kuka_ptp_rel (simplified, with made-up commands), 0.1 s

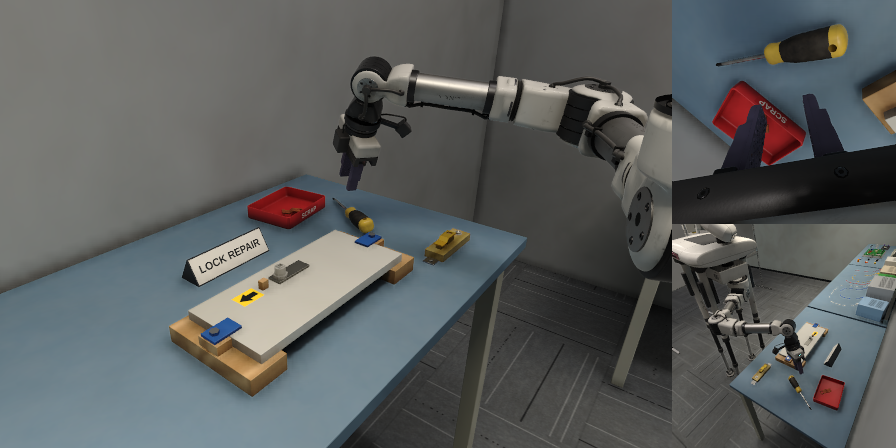R joints 57 92 -85 91 -103 81 -34, 861 -130 116, 35 -8 -93, -87 35 -35, 35. Torso joints 593. Base. Camera 163 506 459, 68 -59 -43, -65 -76 1

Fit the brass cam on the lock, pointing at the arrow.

PTP_REL {A1 3.39, A2 0.24, A3 -0.07, A4 4.00, A5 0.58, A6 0.22, A7 -2.83}
